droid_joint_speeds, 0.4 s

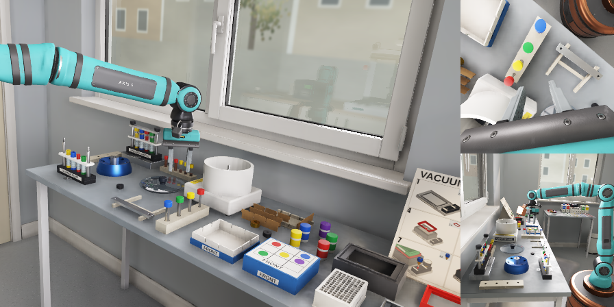R joints 31 3 98 1 79 -66, 598 -325 163, 0 1 -100, -57 82 1, 44. Camera -383 -913 533, 89 38 -26, 41 -90 10

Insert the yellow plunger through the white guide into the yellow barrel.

[0.11, 0.08, 0.03, 0.00, -0.11, -0.09, 0.60]
